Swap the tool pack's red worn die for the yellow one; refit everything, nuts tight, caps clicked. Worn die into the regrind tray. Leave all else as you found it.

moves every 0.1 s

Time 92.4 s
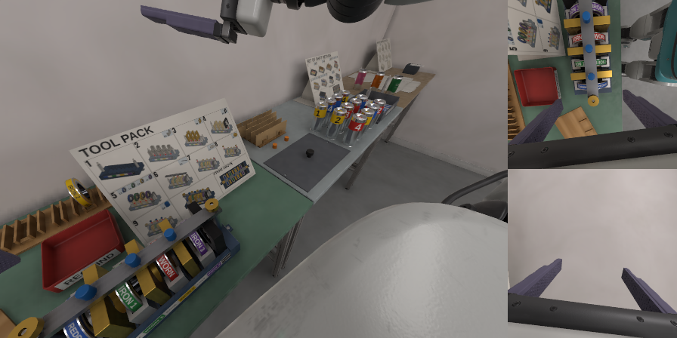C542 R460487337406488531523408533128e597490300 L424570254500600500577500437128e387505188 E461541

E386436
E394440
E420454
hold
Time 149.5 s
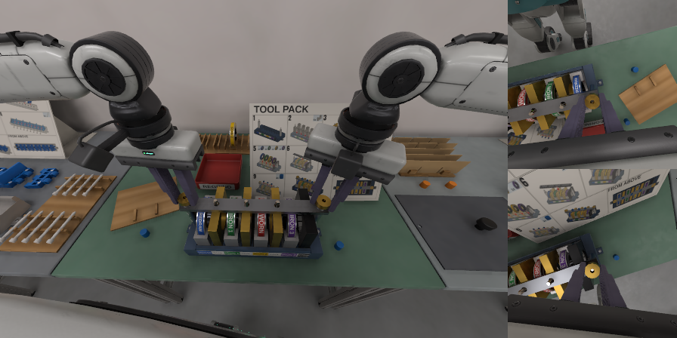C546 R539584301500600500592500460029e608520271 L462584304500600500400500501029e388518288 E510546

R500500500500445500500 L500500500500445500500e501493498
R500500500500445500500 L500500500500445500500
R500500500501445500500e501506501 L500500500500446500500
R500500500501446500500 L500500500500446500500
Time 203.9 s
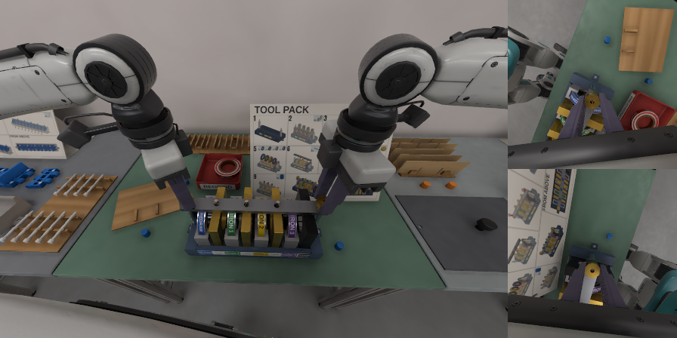C546 R539584301500600500508500400029e607514270 L462584304500600500447500585029e389527292 E510546

hold
R499503501500501500511 L498502500499500500511
hold
hold
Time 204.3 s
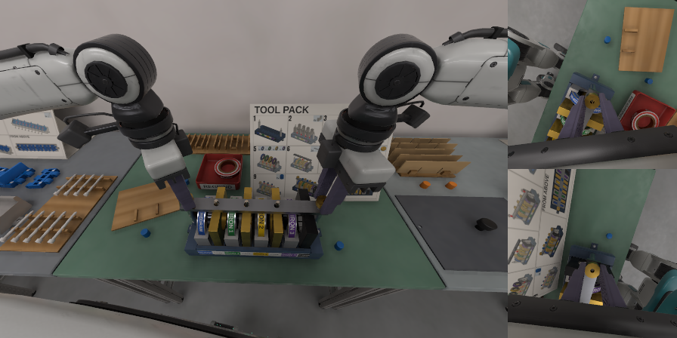C546 R539584302500600500507500400029e607514270 L462585304500600500447500585031e388527292 E510546

hold
hold
hold
R500499499500492500500 L501500499500493500500
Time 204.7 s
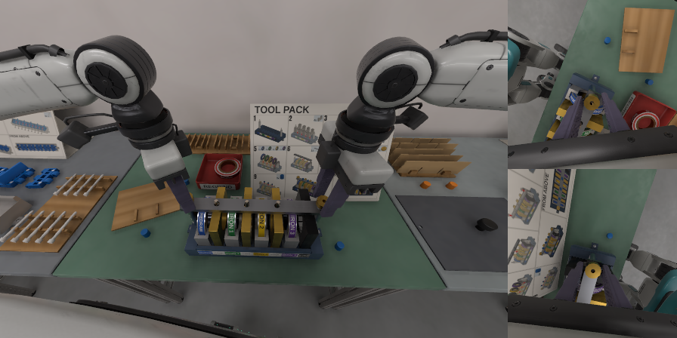C546 R539585301500600500509500400040e607514270 L462585304500600500446500584040e388527291 E510546

R500499500500480500500 L500500500500480500500
R500500500500466500500e502504500 L500500500500467500500
R500500500500454500500 L500500500500455500500
R500500500500448500500 L500500500500448500500e501495499
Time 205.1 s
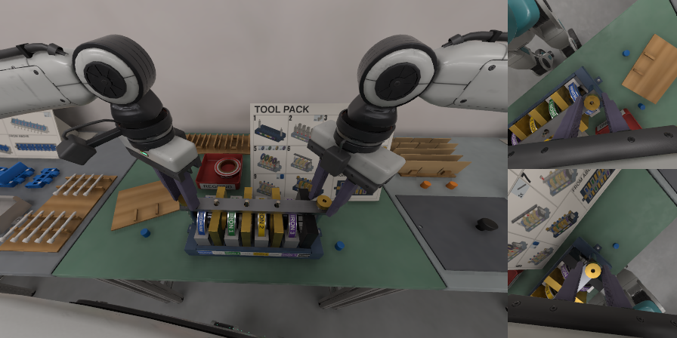C546 R539584301500600500562500421040e607516270 L462585303500600500409500542040e388527291 E510546

R500500500500446500500 L500500500500445500500
R501500500500446500500 L500500500500445500500
R501500500500446500500e501506501 L500500500500446501500e501493499
R500500501500445500500 L500499500500446501500
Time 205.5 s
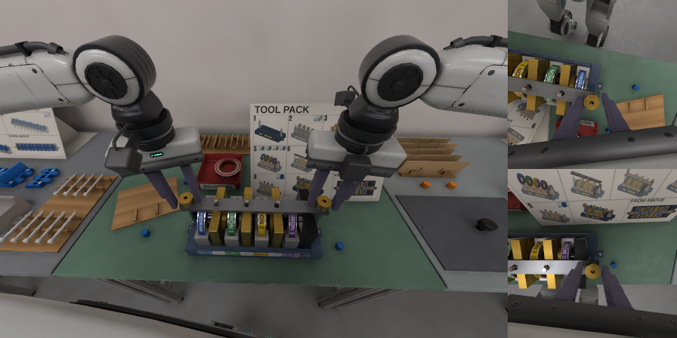C546 R539584301500600500600500493040e608519271 L462585303500600500408500461040e388524290 E510546

R500500500500445500500 L500499500500445500500
R500500500500446500500 L500500500500445500500e500496499
R500500500500446499500 L500501500500446500500
R500500500500445499500e499504502 L501500500500446500500e500493498
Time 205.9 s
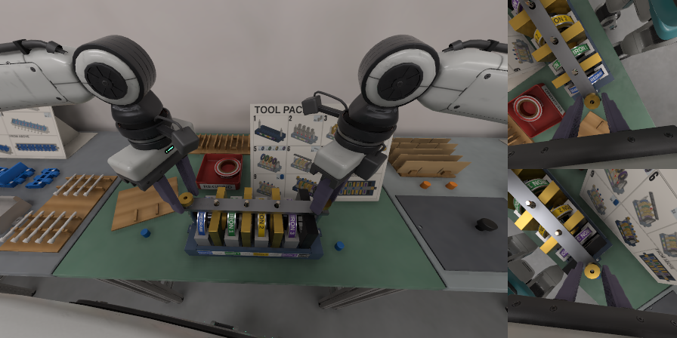C546 R539584301500600500572500569040e608523272 L462585304500600500468500405040e388522290 E510546

R499501500500445500500 L500500500500445500500
R500500500500446500500 L500499500500445500500
R500500500500446500500e500505501 L500500500499446500500e500494499
R500500500500446500500 L500500500499446500500
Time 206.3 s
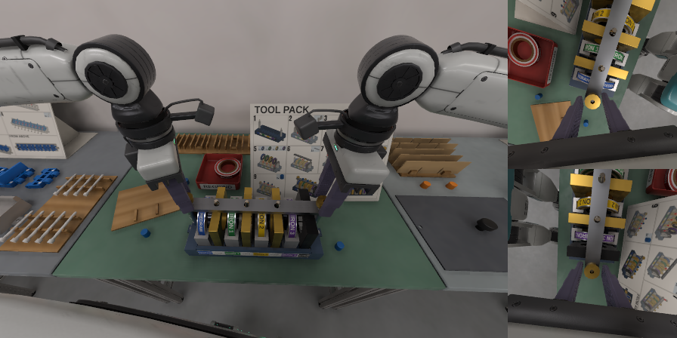C546 R539585301500600500508500600040e608526273 L462585304500600500539500408040e388520289 E510546

R500500500500445500500 L500500500500446500500
R500500500500445500500 L500500500500446500500e500493497
R500500500500446500500 L500500500500445500500
R500500500501446500500e499504501 L500499500500445500500
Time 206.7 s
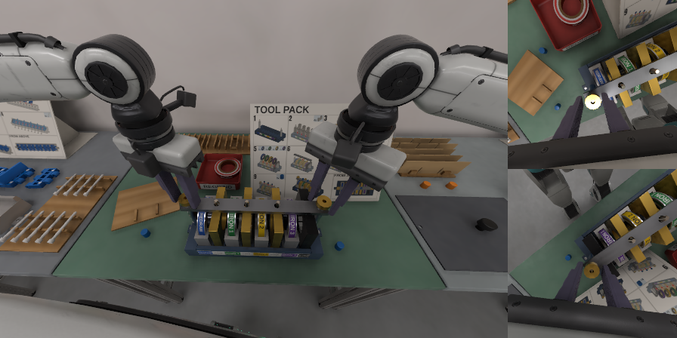C546 R539584301500600500424500565040e608529274 L462585304500600500598500478040e388517288 E510546

R500500500500445500500 L500500500500446500500
R500500500500445500500 L500500500500446500500
R500500500500446500500e500503501 L500500500500446500500e501493498
R500500500500446500500 L500500500500445500500
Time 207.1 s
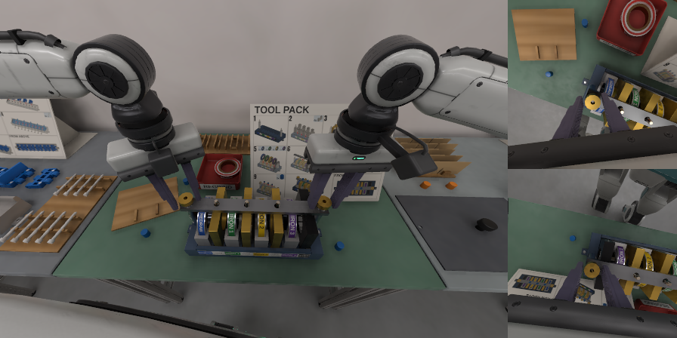C546 R539585301500600500401500487040e608531274 L462585304500600500582500557040e389515287 E510546

R500500500500446500500 L500500500500445500500
R500500500500451500500 L500500500500451500500e501493497
R500500500500460500500 L500500500500460500500
R500500500500474500500e500500500 L500499500500474499500
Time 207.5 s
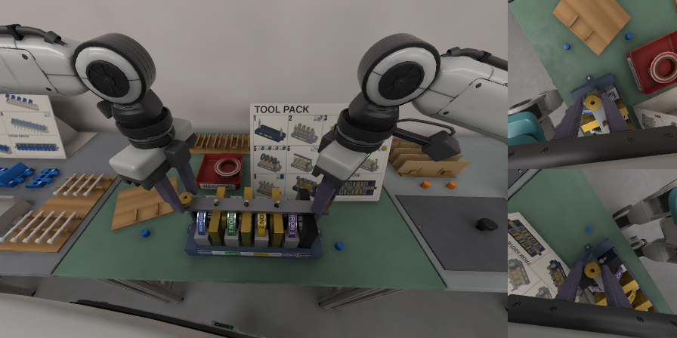C546 R539584301500600500431500428040e607533275 L462584304500600500528500596040e389512287 E510546

R500500500500489500500 L500500500500489499500
R500500500500497500500
L500500500
R500500500500501500460 L500500500500500500460
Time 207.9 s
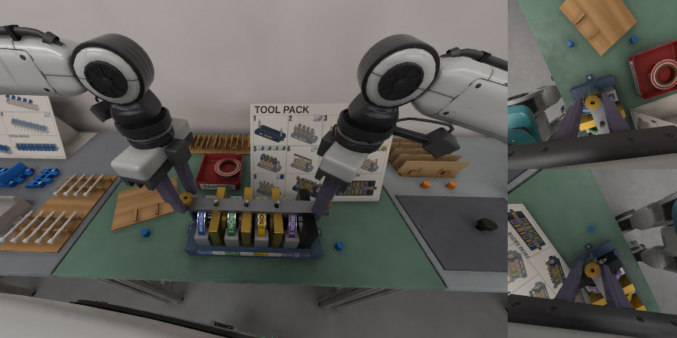C546 R539584301500600500435500424040e607533274 L462584304500600500523500597040e389512286 E510546

L500500500
R500500500500500500500
hold
hold
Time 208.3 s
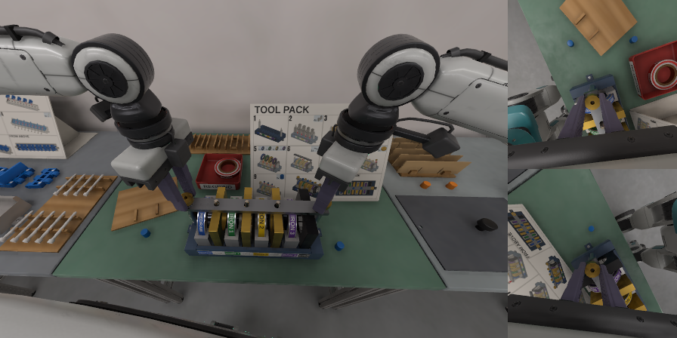C546 R539584301500600500435500424029e607533274 L462584304500600500522500597029e389512286 E510546

hold
R500500500500507500500 L500500500500508500500
R500500500500520500500 L500500500500520500500
R500500500500534500500 L500500500500534500500
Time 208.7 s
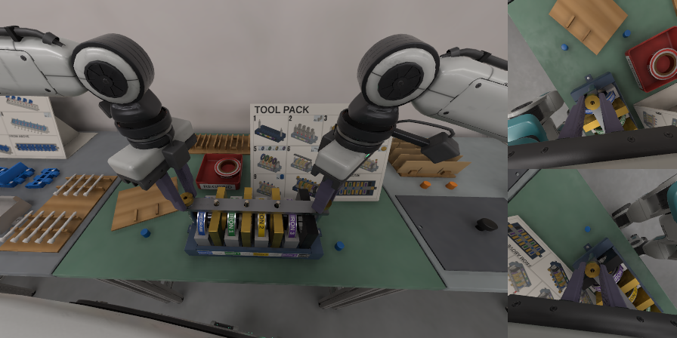C546 R539584301500600500420500440029e607533274 L462584304500600500543500590029e389512286 E510546

R500500500500546500500 L500500500500546500500e500504502
R500500500500552500500 L500500499500552500500
R499500500500554500500e500492499 L500500499500554500500
R499500499500555500500 L500500499500555500500
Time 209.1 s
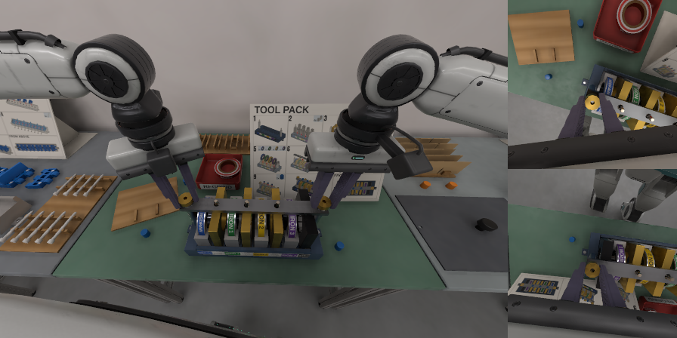C546 R539584301500600500401500514029e607530274 L462585304500600500594500533029e388515287 E510546

R499500499500555500500 L500500499500555500500e500504502
R499500499500554500500 L500500499500554500500
R498500500500554500500 L499500499500554500500
R498500500500555500500e500494499 L499500499500555500500
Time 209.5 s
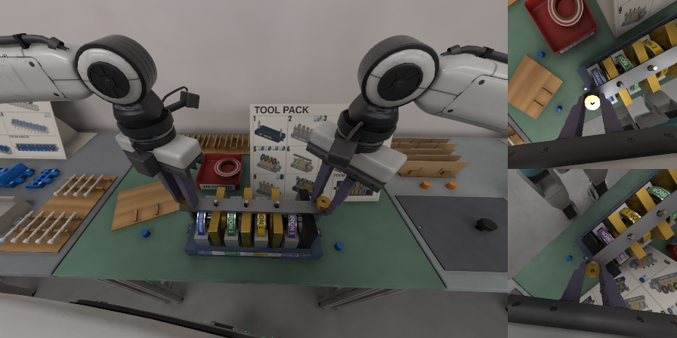C546 R539585301500600500444500583029e608529273 L462585304500600500588500452029e388518289 E510546

R498500500501555500500 L499500499500555500500e498503500
R498500500500554500500 L499500499500555500500
R498500500500554500500 L498500499500555500500
R498500501501555500500e501493498 L498500499500554500500
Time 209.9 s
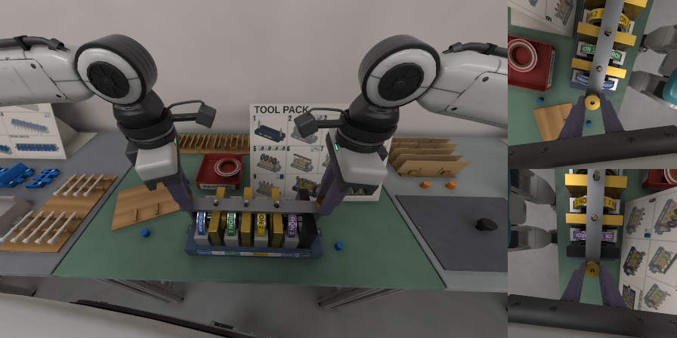C546 R539584301500600500524500597029e608526273 L462585304500600500523500403029e388520289 E510546

R498500501500555500500 L498500500500554500500
R498500501500554500500e499491498 L498500500500555500500e499504501
R498500501501554500500 L498500500500555500500
R498500502501555500500 L498500500500554500500
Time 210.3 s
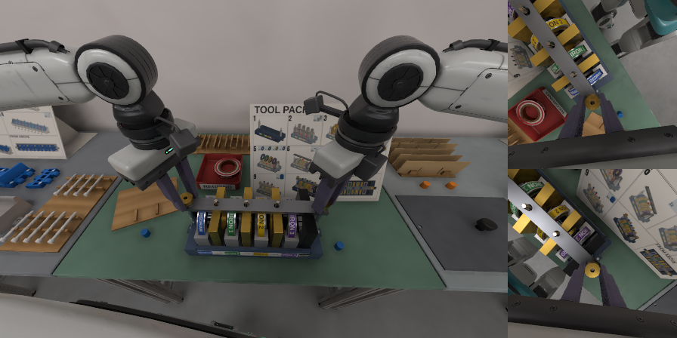C546 R539585301500600500588500547029e608522272 L462585303500600500443500418029e388522290 E510546

R498500502501555500500 L498500501500554500500e498504500
R498500502501554500500 L498500501500555500500
R499500502501554500500e498490498 L498500501500555500500
R499500502501555500500 L498500501500554500500
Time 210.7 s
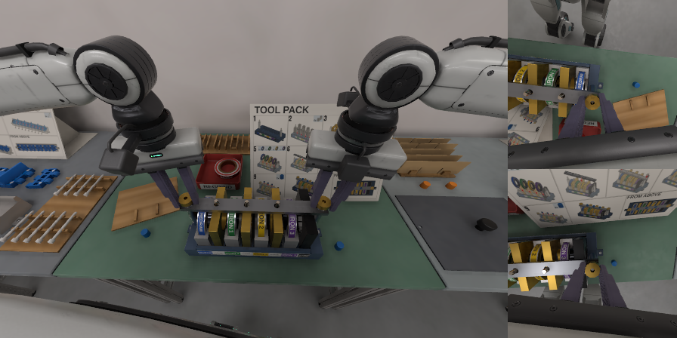C546 R539585301500600500594500466029e608519271 L462585303500600500401500487029e388525291 E510546

R499500502501555500500 L499500501500554500500e499503500
R500500502500555500500 L499500501500554500500
R500500502500554500500e498490498 L499500501500554500500
R500500502500549499500 L499500501500549500500
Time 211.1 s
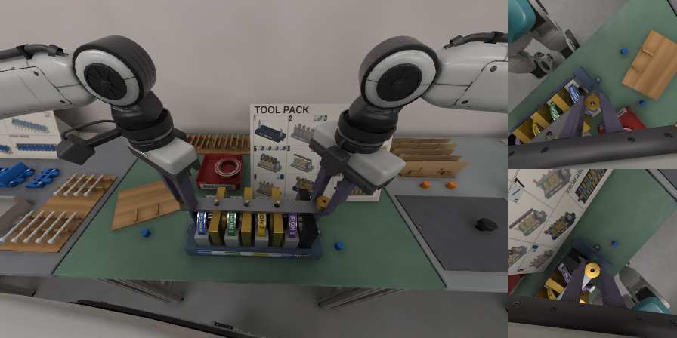C546 R539585301500600500539500408029e608516270 L462585303500600500423500564029e388527291 E510546

R500500501500540499500 L500500501500540500500
R500500501500527500500 L500500501499527500500
R500500501500512500500 L500500501500512500500
hold
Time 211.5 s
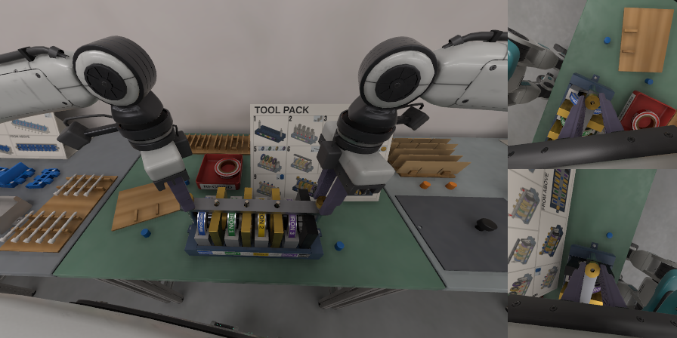C546 R539585301500600500507500400029e607514270 L462585303500600500448500585029e389528292 E510546

hold
R500500501500500500511 L500500501500500500511
hold
hold
hold
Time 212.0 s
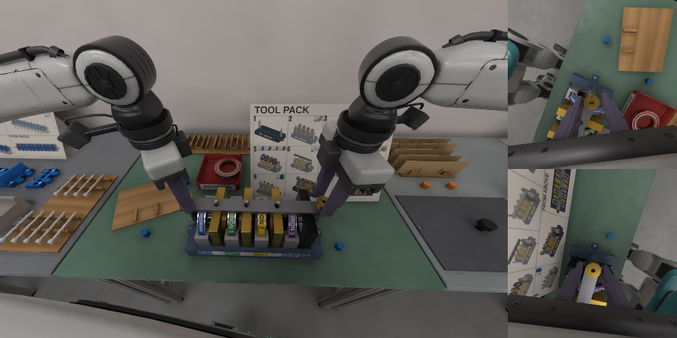C546 R539585302500600500507500400040e607514270 L462585304500600500448500585040e389528291 E510546

R500500499500497499500 L500500499500497500500
R500500499500486499500 L500500499500486500500
R500500500500473500500 L500500500500473500500e500496499
R500500500500460500500e502504500 L500500500500460500500
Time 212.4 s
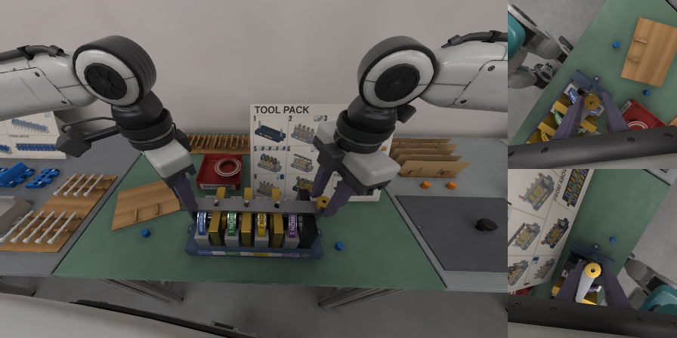C546 R539585301500600500536500407040e607515270 L462585304500600500425500566040e388527291 E510546

R501500500500450500500 L500500500500450500500
R500500500500446500500 L500500500499446500500e501494499
R500501500500446500500 L500500500500446500500
R500500500500446500500 L500500500500446500500
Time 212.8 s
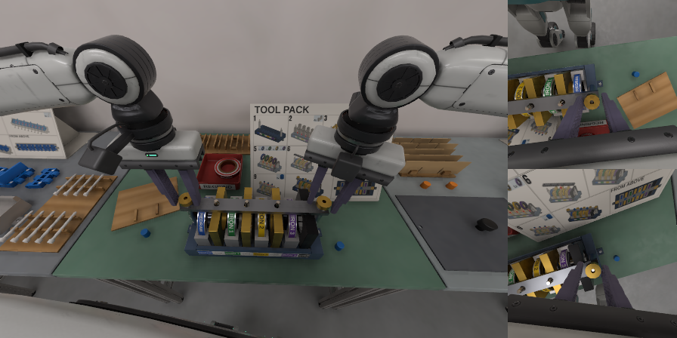C546 R539585301500600500593500462040e608518271 L462585303500600500400500491040e388525291 E510546

R500500500500445500500e500506502 L500500500500445500500e500494498
R500500500500445499500 L500500500500445500500
R500500500500446499500 L500500500500446500500
R500500500500446500500 L500500500500446500500
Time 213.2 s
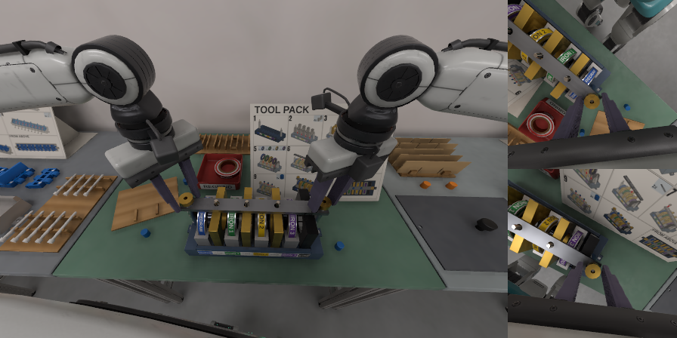C546 R539585301500600500590500544040e608522272 L462585304500600500440500420040e388523290 E510546

R500500500500446500500e500505501 L500500500499446500500e501493499
R500500500500445500500 L500500500499446500500
R500500500500445500500 L500499500500445501500
R500500500500446500500 L500500500500445501500e501494499
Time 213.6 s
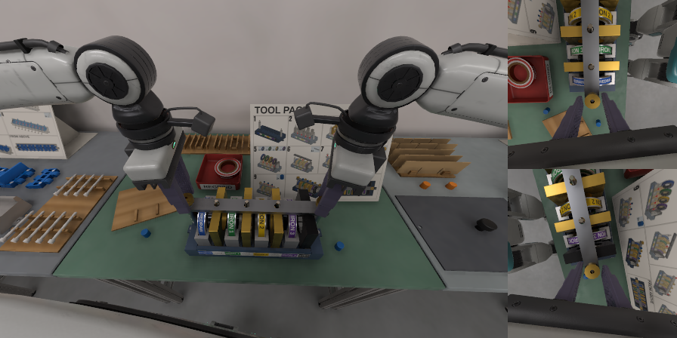C546 R539585301500600500528500596040e608525273 L462585304500600500520500402040e388521289 E510546

R501500500500446499500e500504501 L500500500500446500500
R500500500500446500500 L500500500500446500500
R500500500500445500500 L500500500500445500500
R500501501500445500500e500505501 L500500500500445500500e500494498
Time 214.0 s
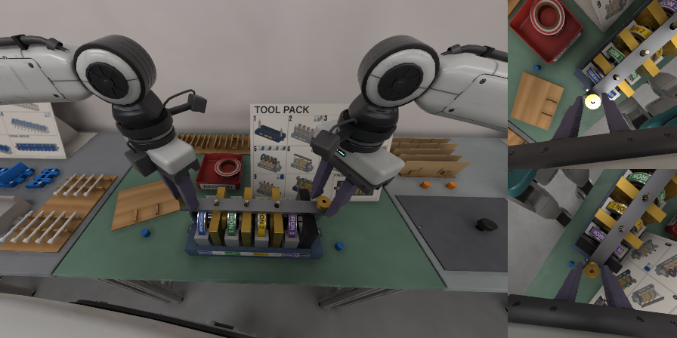C546 R539585301500600500447500585040e608528273 L462585304500600500586500449040e388519289 E510546

R500500500501446500500 L500500500500446500500
R500500500501446500500 L500500499500446500500
R500500500500445500500 L500500500500446500500e499493497
R500500500500445500500 L501500500500446500500
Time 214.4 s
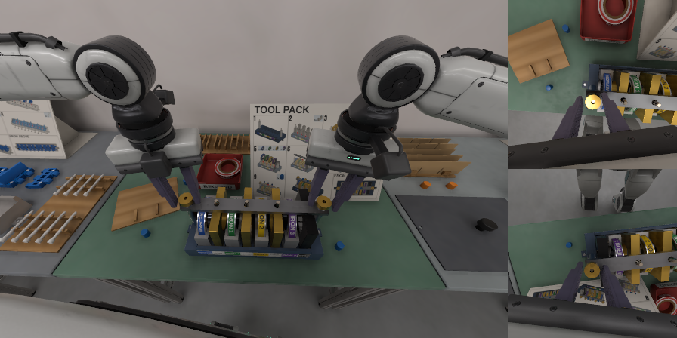C546 R539585301500600500402500518040e608530274 L462585304500600500596500529040e389516288 E510546

R500500500500446500500e499503501 L501500500500445500500
R500500500500446499500 L500500500500445500500
R500500500500447500500 L500499500500447499500e499493496
R499500500500455500500 L500500500500456499500
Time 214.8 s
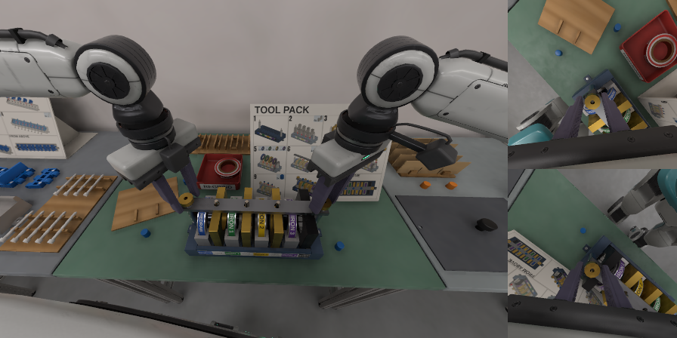C546 R539585301500600500419500442040e607532274 L462585304500600500545500589040e389513287 E510546

R500500500500466500500 L500500500500467500500
R500500500500482500500 L500500500500481500500
R500500500500495500500
R500500500
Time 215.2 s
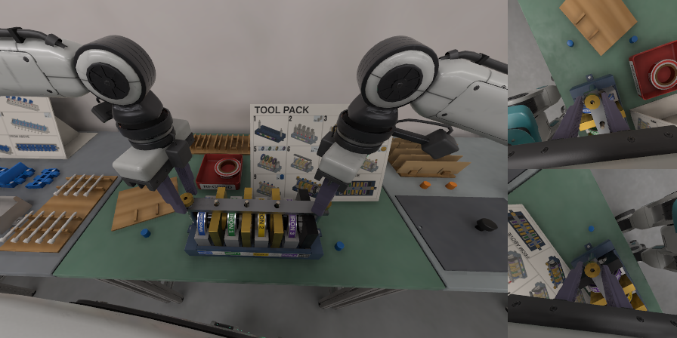C546 R539585301500600500435500424040e607534275 L462585304500600500523500597040e389512287 E510546

R500500500500500500460 L500500500500500500460
hold
hold
hold
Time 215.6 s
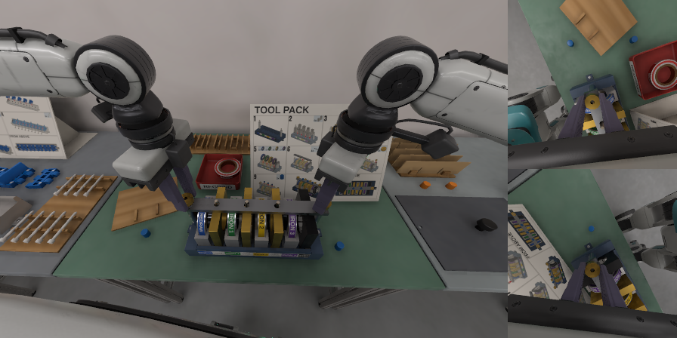C546 R539585301500600500435500424029e607534275 L462585304500600500522500597029e389512287 E510546

hold
hold
R500500500500502500500 L500500500500503500500
R500500500500513500500 L500500500500514500500
R500500500500527500500e501496499 L500500500500527500500
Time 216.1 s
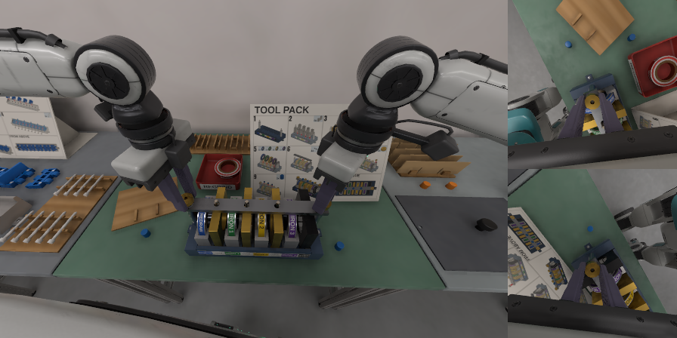C546 R539585301500600500429500430029e607533275 L462585304500600500531500595029e389513287 E510546

R500500500500541500500 L500500500500540500500
R500500500500550500500 L500500500500550500500e499504501
R500500500500553500500 L500500500500554500500
R499500499500554500500e502493498 L499500500500554500500
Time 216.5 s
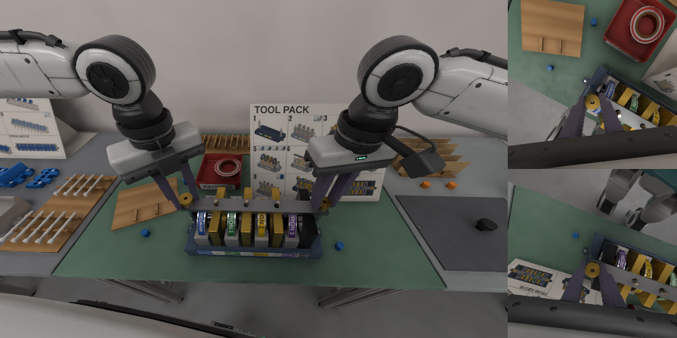C546 R539585302500600500400500493029e607532274 L462585304500600500586500551029e389515287 E510546

R499500499500555500500 L499500500500554500500
R499500499500555500500 L499500500500555500500e499504501
R499500499500554500500 L499500500500555500500
R498500500500554500500e500493499 L499500500500554500500
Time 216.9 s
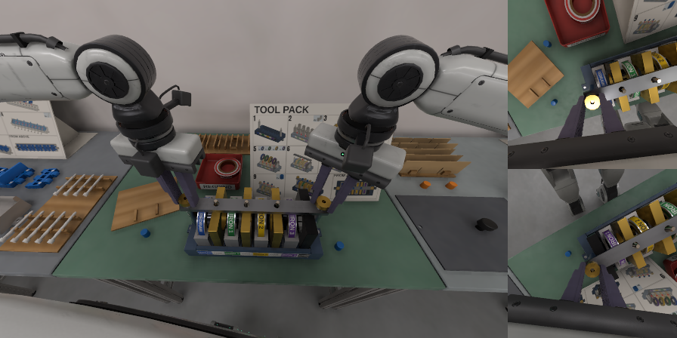C546 R539585301500600500428500570029e608529273 L462585304500600500596500471029e388517288 E510546

R498500500500555500500 L499500500500554500500
R498500500500555500500 L499500500500555500500
R498500500500554500500 L499500500500555500500e499504501
R498500500500554500500 L499500500500554500500
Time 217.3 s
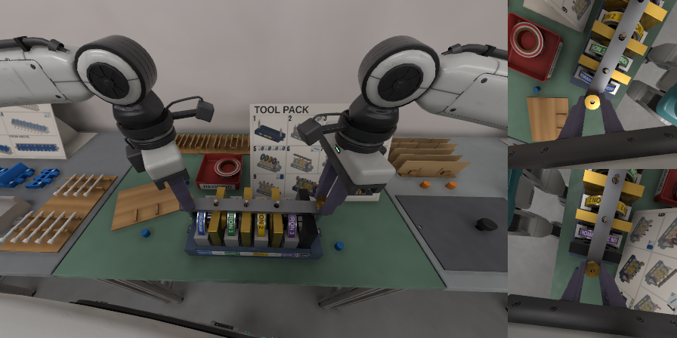C546 R539585301500600500504500600029e608526273 L462585304500600500543500410029e388520289 E510546

R498500501500555500500e499492499 L499500500500554500500
R498500501500555500500 L499500500500555500500
R498500501501554500500 L499500500500555500500e498503500
R498500502501554500500 L499500500500554500500
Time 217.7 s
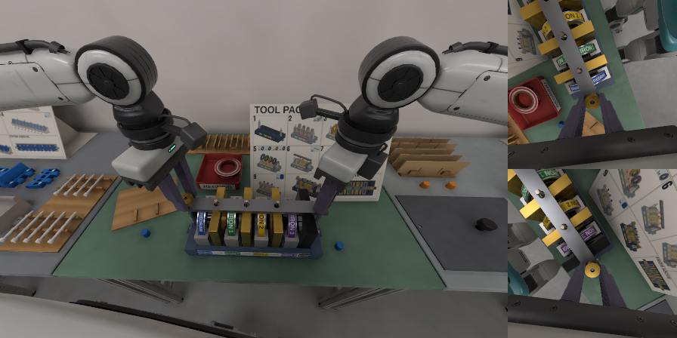C546 R539585301500600500576500564029e608523272 L462585304500600500462500408029e388522290 E510546

R498500502500555500500e498491499 L499500500500554500500
R498500502501555500500 L499500500500555500500
R499500502501555500500 L499500500500555500500e498504500
R499500502501554500500 L499500501500555500500
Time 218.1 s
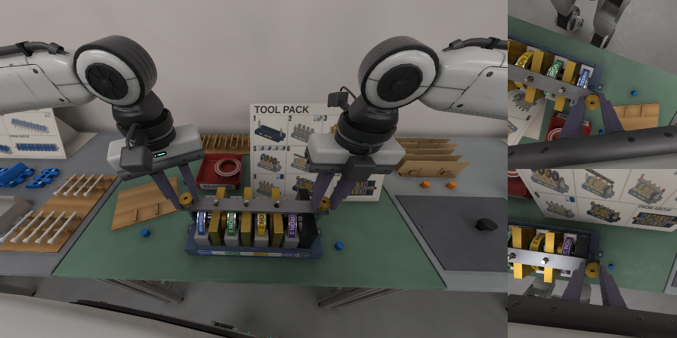C546 R539585301500600499599500486029e608520271 L462585303500600500406500467029e388524291 E510546

R499500502501554500500e499491498 L499500501500554500500
R499500502501555500500 L499500501500554500500
R500500502500555500500 L499500501500555500500e499503500
R500500502500553500500 L499500501500553500500
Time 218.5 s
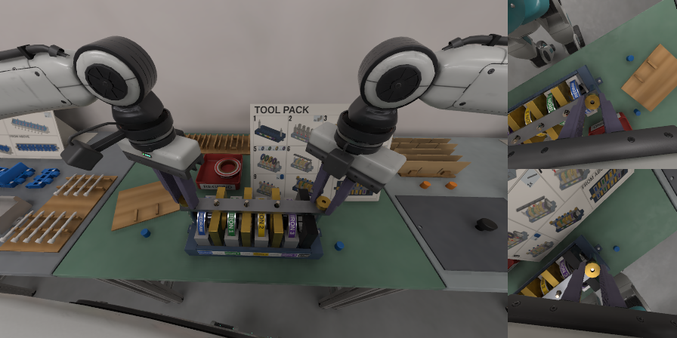C546 R539585301500600500556500417029e608517271 L462585304500600500412500548029e388526291 E510546

R500500502500545499500e499491498 L499500501500544500500
R500500501500534499500 L499500501500534500500
R500500501500519500500 L499500500500519500500
hold
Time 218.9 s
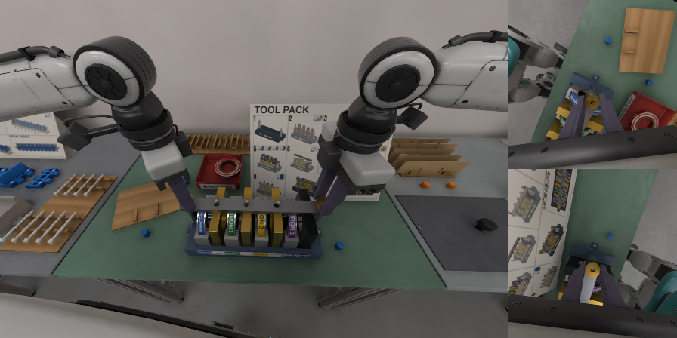C546 R539585301500600500508500400029e607514270 L462585304500600500447500585029e388528291 E510546

hold
R500500501500500499511 L499500500500500500511
hold
hold
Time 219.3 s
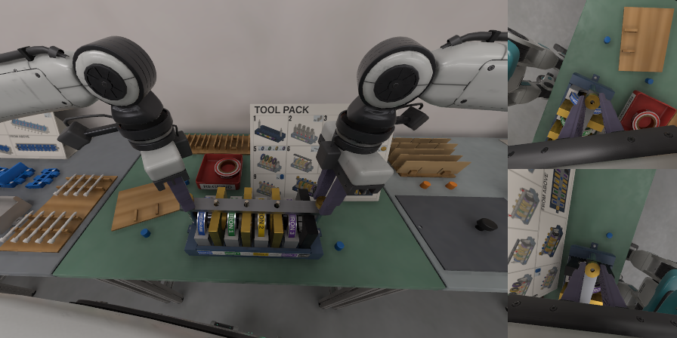C546 R539585301500600500507500400029e607514270 L462585304500600500448500585029e388528291 E510546

R500500501500499500500
hold
hold
R500500499500498500500 L501500500500497500500
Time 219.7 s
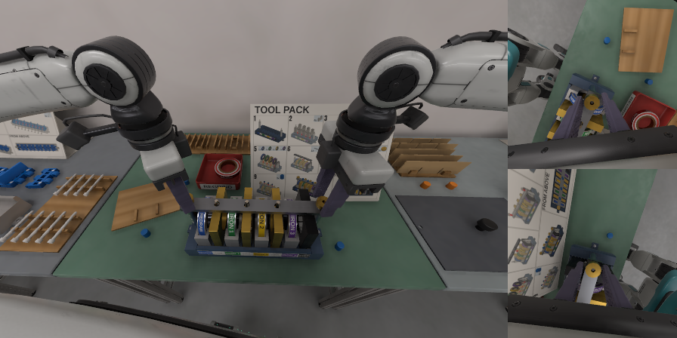C546 R539585302500600500508500400040e607514270 L462585303500600500448500585040e388528291 E510546

R500500500500487500500 L501500500500486500500
R500500500500473500500 L500500500500473500500
R501500500500460500500e501505501 L500500500500460500500e500495499
R501500500500450500500 L500500500500450500500
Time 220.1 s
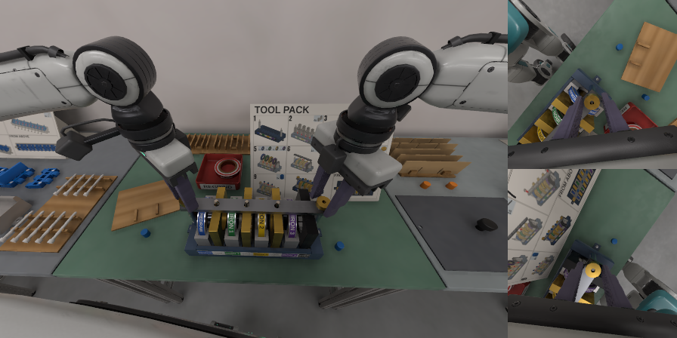C546 R539585301500600500544500410040e607516270 L462585303500600500419500559040e388527291 E510546

R500500500500446500500 L500500500500446500500
R500501500500446500500e500507502 L500500500500446500500e500494498
R500501500500446500500 L500500500500446500500
R500500500500445500500 L500500500500445500500
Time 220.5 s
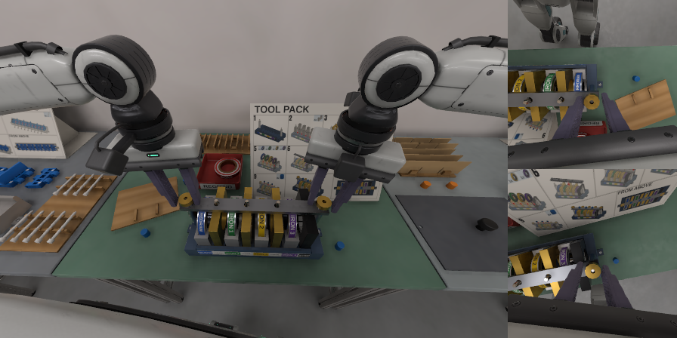C546 R539585301500600500596500472040e608519271 L462585303500600500402500480040e388524290 E510546

R500500500500445500500 L500500500500445500500e501494499
R500500500500446499500 L500500500500446500500
R500500500500446500500e500503501 L500500500500446500500
R500500500500445500500 L500500500499446500500
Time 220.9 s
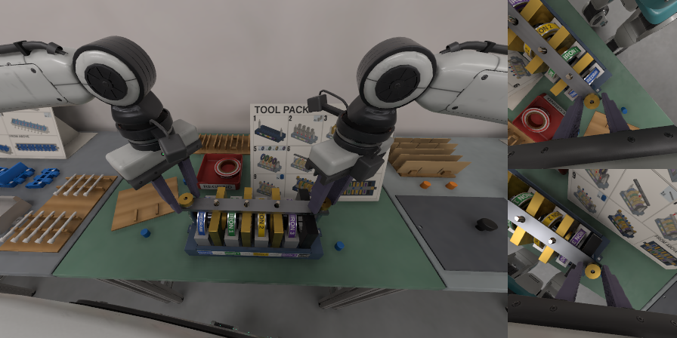C546 R539585301500600500585500553040e608523272 L462585303500600500449500414040e388523290 E510546

R500500500500445500500 L500500500500446500500e500494498
R500500500500446500500 L500500500500445500500
R500500500501446500500 L500500500500445500500
R500500500501445500500 L500500500500446500500e502493499
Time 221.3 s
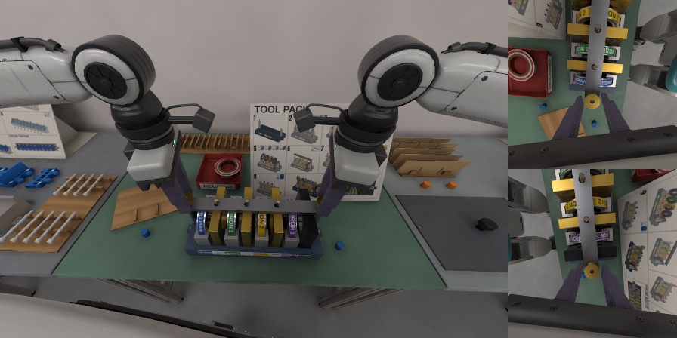C546 R539585301500600500518500598040e608526273 L462585304500600500530500405040e388521289 E510546

R500500500500445500500 L500500500500446500500
R500500500500446499500e500502501 L500500500500445500500
R500500500500446500500 L500500500499445500500
R500500500500446500500 L500500500499446500500e501493498
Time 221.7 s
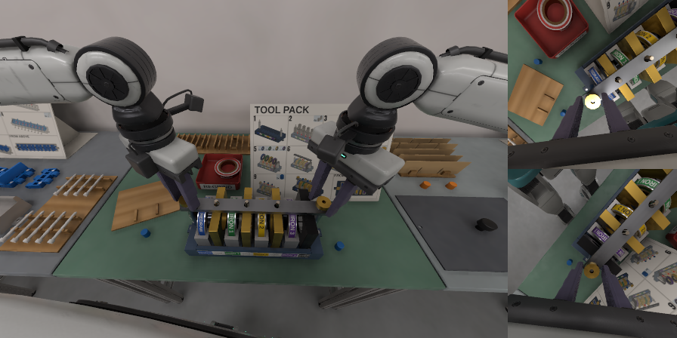C546 R539585301500600500439500579040e608528273 L462585304500600500591500458040e388518289 E510546

R500500500500446500500 L500500500500446500500
R500500500500445500500 L500500500500446500500
R500500500500445500500e499503501 L500500500500446500500
R500500500500446500500 L500500500500445500500
